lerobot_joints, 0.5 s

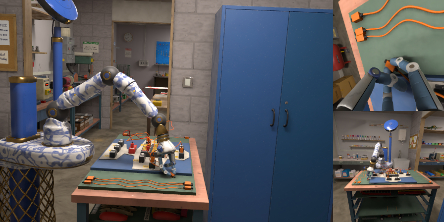R joints -12 49 -5 86 -21 27 -128, 681 38 39, 37 -17 -91, -83 39 -41, 23, tips 0 28 102, 12 5 148, -17 5 150. Torso joints 573. Base. Camera 1150 -1338 555, -34 93 -15, 93 35 4
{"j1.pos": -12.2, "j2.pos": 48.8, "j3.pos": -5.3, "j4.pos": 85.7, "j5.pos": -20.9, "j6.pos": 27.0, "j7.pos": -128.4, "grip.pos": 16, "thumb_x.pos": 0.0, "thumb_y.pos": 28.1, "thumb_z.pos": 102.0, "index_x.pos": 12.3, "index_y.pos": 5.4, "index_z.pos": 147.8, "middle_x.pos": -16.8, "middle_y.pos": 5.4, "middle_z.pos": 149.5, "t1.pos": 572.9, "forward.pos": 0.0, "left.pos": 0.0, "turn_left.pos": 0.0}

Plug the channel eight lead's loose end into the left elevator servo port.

{"j1.pos": -12.2, "j2.pos": 48.9, "j3.pos": -5.4, "j4.pos": 85.6, "j5.pos": -20.9, "j6.pos": 27.0, "j7.pos": -128.4, "grip.pos": 5, "thumb_x.pos": 0.0, "thumb_y.pos": 28.0, "thumb_z.pos": 101.8, "index_x.pos": -0.3, "index_y.pos": 0.6, "index_z.pos": 141.8, "middle_x.pos": -1.2, "middle_y.pos": 1.6, "middle_z.pos": 142.7, "t1.pos": 572.8, "forward.pos": -0.1, "left.pos": 0.0, "turn_left.pos": 0.0}
